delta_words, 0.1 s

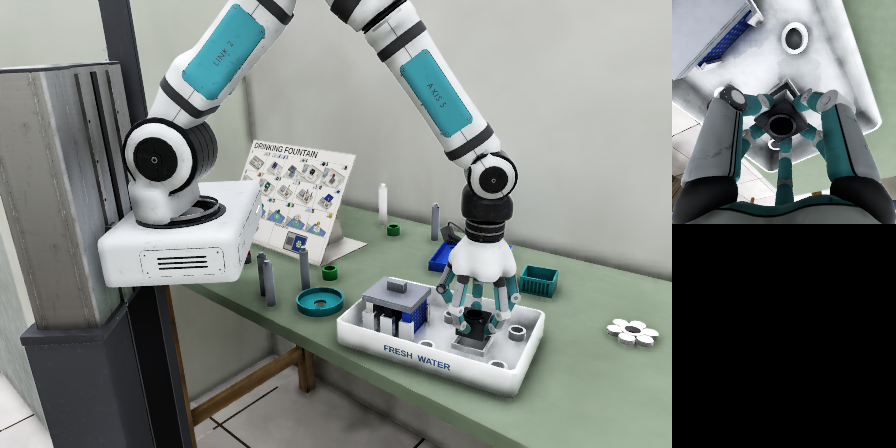R 217 444 740, -2 100 2, 85 3 -53, 43, tips 0 -32 147, 28 -9 146, 14 24 145, -15 24 145, -29 -9 146. Base. Camera 506, -1 34 94, 100 4 0

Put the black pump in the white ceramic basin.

R down 6 tipaway 0 close 15t500530483i463512474m498466483r502466483l538512473 B500500500
